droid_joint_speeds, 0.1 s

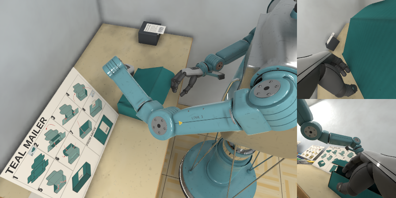R joints 5 38 -51 116 35 1 14, 332 8 883, 20 78 -59, 68 33 66, 28, tips 15 24 124, 21 69 126, 5 65 124. L joints 53 9 -38 65 60 -72 -63, 569 46 867, 17 1 -98, -6 100 0, 36, tips 15 -21 125, 21 -72 125, 4 -72 125. Torso joints 328. Base. Camera 196 632 1630, 25 -56 -79, -91 -41 0

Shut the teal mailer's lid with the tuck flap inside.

[0.38, 0.00, -0.29, -0.35, 0.04, 0.36, 0.10, 0.68, 0.000, 0.000, 0.000, 0.000, 0.000, 0.000, 0.004, 0.015, 0.004, 0.00, 0.00, 0.00, -0.01, 0.00, 0.00, 0.00, 0.63, 0.000, 0.000, 0.000, 0.000, 0.000, 0.000, 0.000, 0.000, 0.000, 0.000, 0.000, 0.000, 0.00]
